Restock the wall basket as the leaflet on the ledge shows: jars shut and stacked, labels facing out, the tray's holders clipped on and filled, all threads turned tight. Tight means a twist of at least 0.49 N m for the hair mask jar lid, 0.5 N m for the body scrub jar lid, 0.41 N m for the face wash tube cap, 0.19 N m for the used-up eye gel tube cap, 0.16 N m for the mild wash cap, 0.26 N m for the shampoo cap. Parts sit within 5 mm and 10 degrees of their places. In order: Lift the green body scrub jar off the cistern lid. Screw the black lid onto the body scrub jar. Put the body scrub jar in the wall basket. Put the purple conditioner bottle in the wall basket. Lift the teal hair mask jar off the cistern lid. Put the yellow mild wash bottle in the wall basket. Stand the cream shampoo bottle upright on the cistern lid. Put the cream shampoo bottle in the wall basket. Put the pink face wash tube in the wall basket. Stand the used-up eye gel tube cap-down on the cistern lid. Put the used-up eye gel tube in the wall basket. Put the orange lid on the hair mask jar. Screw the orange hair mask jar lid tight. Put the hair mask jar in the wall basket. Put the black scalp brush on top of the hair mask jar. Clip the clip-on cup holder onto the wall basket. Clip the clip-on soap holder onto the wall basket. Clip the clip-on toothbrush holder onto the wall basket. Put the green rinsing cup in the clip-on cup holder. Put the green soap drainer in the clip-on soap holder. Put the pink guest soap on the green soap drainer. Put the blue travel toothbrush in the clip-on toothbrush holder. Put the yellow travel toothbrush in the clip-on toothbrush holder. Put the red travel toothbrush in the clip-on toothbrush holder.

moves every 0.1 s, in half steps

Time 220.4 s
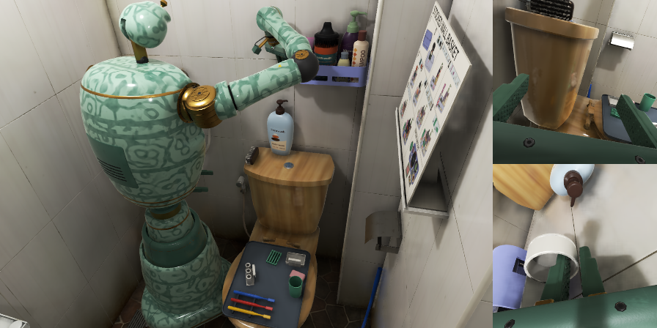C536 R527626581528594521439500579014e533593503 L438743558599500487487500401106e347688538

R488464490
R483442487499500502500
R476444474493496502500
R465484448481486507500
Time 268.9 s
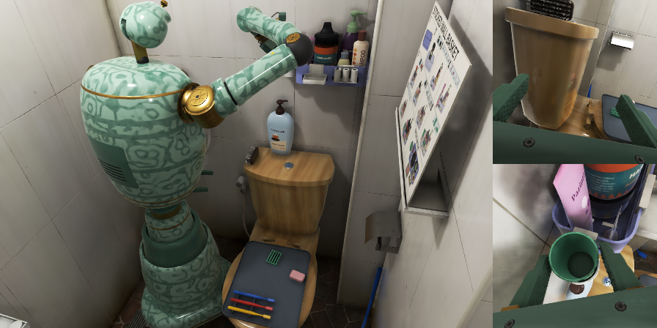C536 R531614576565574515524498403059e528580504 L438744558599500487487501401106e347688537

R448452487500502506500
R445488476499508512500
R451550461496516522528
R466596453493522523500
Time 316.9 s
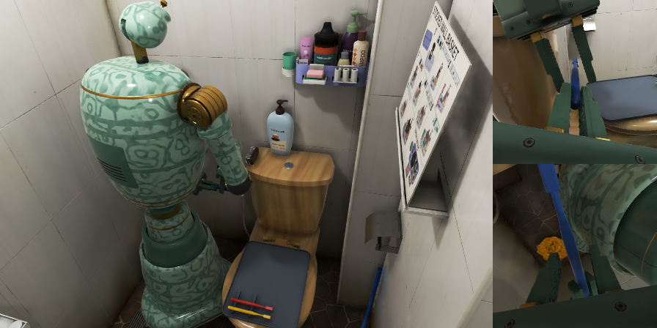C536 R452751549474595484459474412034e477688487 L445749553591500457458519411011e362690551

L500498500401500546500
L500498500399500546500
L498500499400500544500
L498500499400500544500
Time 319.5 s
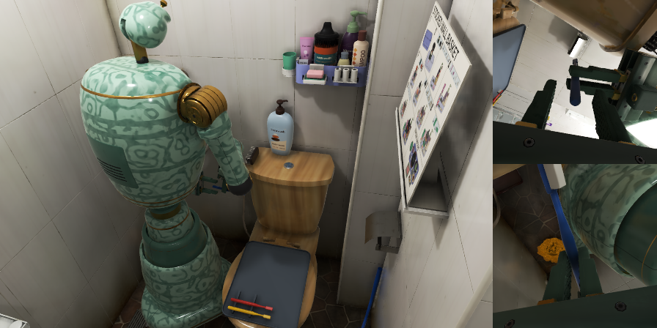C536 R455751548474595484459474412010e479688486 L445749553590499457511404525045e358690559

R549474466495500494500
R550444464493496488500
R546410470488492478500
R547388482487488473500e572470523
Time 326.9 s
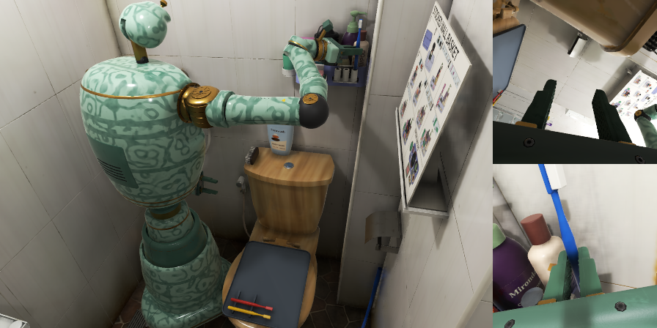C536 R585598542597515520520502402010e533607460 L445749553590499457511404525045e358690558

hold
R498502501
R501498502
R500500500
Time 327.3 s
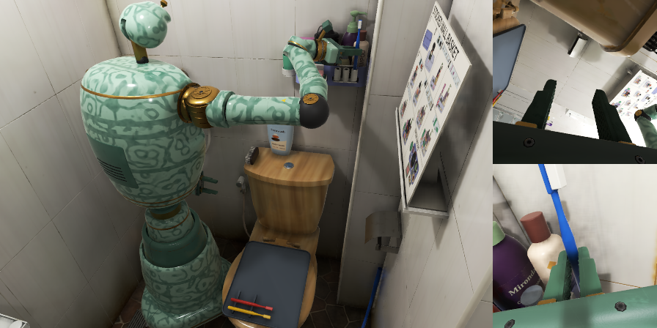C536 R584599542597516520520502402010e533607460 L445749553590500457511404525045e358690559

R501502498
R500504500
R500504500498500499500
R500504500
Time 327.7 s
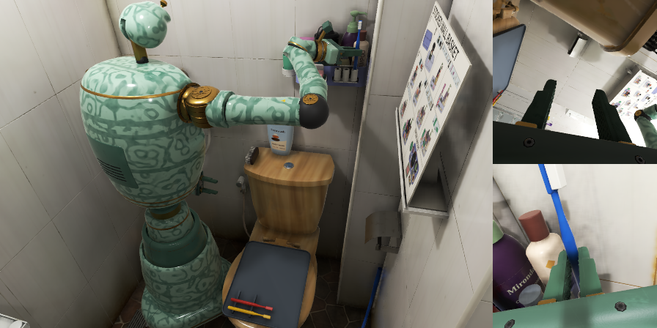C536 R585599541597516520520502402010e533607460 L445749553590500457511404525045e358690559

R500502500
R500502500499500502500
R500502500
R498502499
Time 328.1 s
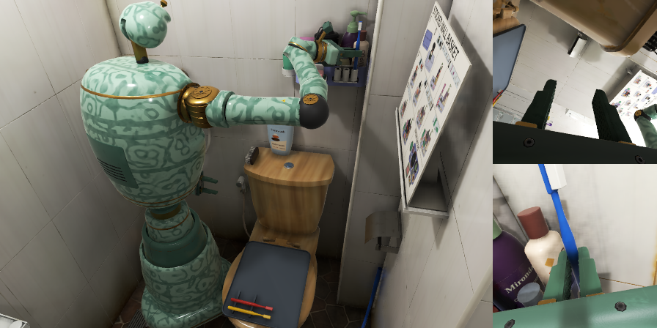C536 R585600541597517520520501402010e533607460 L445749553590500457511404525045e358690559

R498504499
hold
R500502500
R501504498
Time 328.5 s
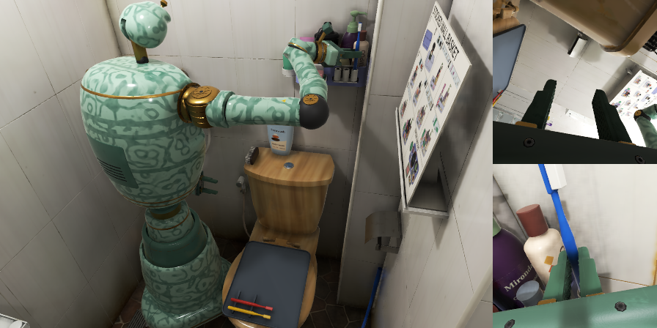C536 R585601541597516520520501402010e533608459 L445749553590500457511404525045e358690559

hold
R498504499
hold
R500502500
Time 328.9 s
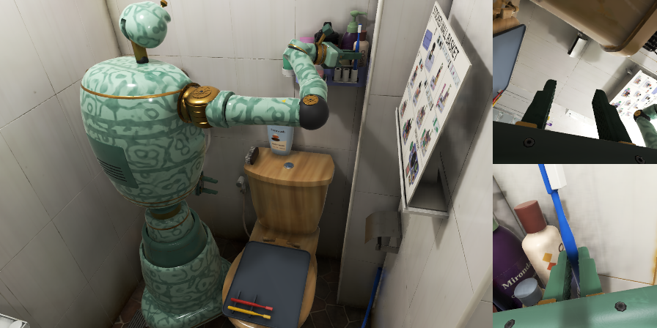C536 R585602541597516520520501402010e533608459 L445749553590500457511404525045e358690559

R500502500499500502500
R498504499
R498502499
R500504500
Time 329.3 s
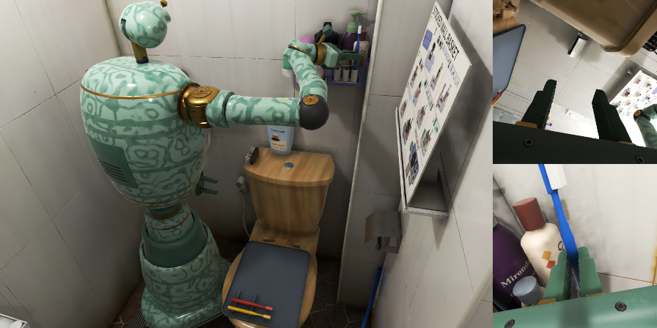C536 R584603541596517520520501402010e533608459 L445749553590500457511404525045e358690559

R500504500
hold
R498502499
R499504498
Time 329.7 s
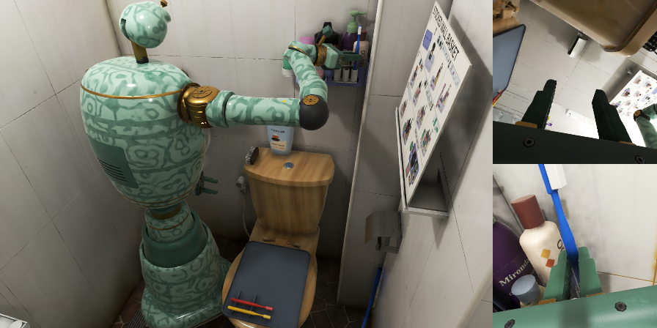C536 R585603541596517520520501402010e533608459 L445749553590500457511404525045e358690559

hold
R500504500
hold
R498502499498502499500
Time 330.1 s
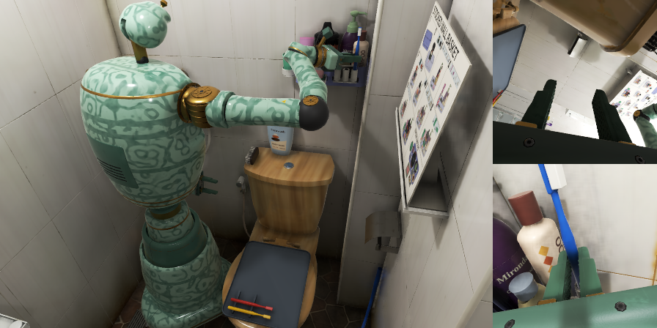C536 R585604541596517520520501402010e533608459 L445749553590500457511404525045e358690559

R498502499
R500504500499500502500
R500504500
hold
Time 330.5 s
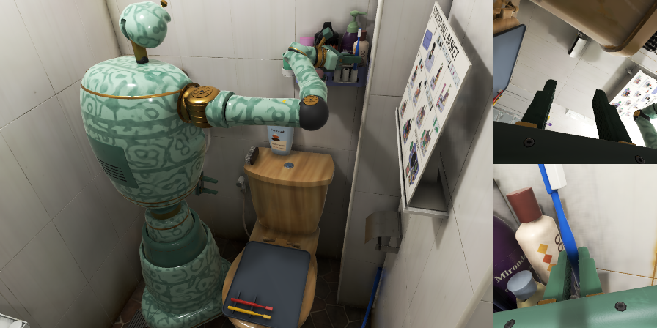C536 R585605541596518519520500402010e533608459 L445749553590500457511404525045e358690559

R498504499
hold
R500504500
hold
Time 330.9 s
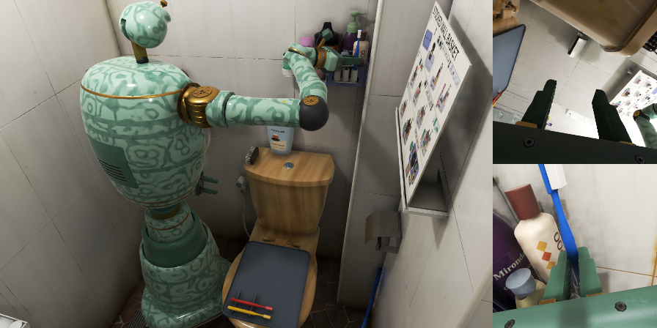C536 R585606541596518519520500402010e533609459 L445749553590500457511404525045e358690559

R498502499
R498502499
R499504498
R501504498
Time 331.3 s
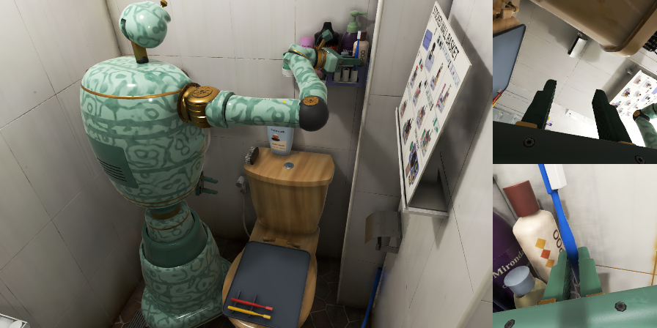C536 R584607541596518519520500402010e533609459 L445749553590500457511404525045e358690559

R500504500
hold
R498502499
R498504499
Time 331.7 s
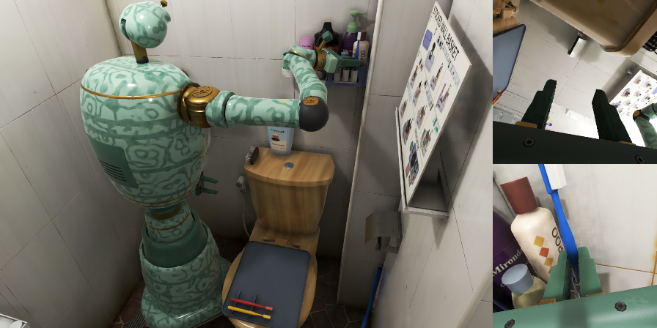C536 R585608541596518519520500402010e533609459 L445749553590500457511404525045e358690558

hold
R498504499
R498504499499500502500
hold
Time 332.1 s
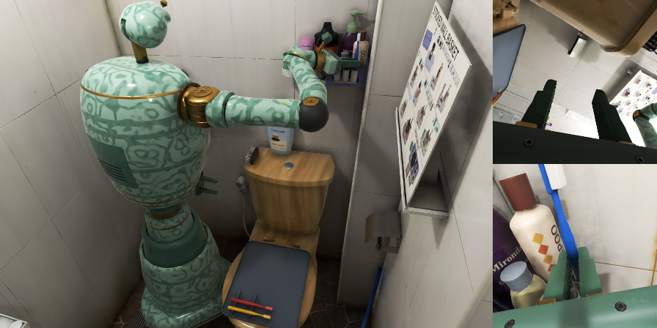C536 R584608541596518519520500402010e533609458 L445749553590500457511404525045e358690558

R500504500
R500506500
hold
hold
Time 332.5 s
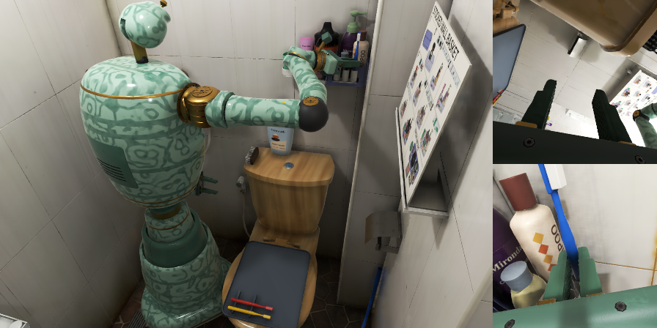C536 R584608541596518519520500402010e533609459 L444749553590499457511404525045e358690559

R500506500500500500500
hold
R500500500
hold
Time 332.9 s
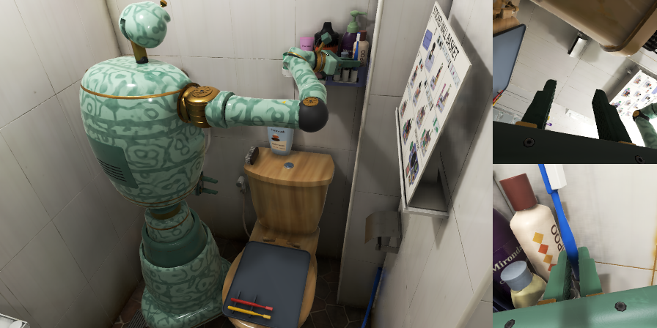C536 R584608541597517519520501402010e533609458 L445749553590499457511404525045e358690559

hold
hold
hold
R500500500500500500510
R500500500500500500506
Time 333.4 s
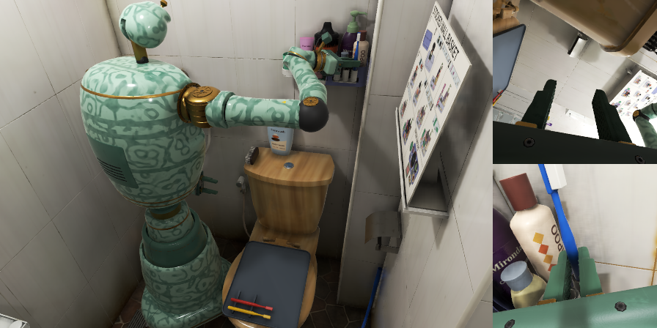C536 R584609541596518519520500402019e533609459 L445749553590500457511404525045e358690559

hold
R487496496
R465492492
R446492486499500504500
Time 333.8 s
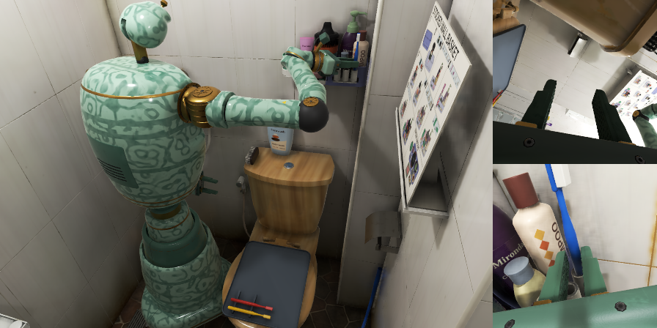C536 R581608540596518519520500402016e533609458 L445749553590500457511404525045e358690559

R433494479499502512500
R437514467494504534500
R447540453490508557500
R451568446486510569500
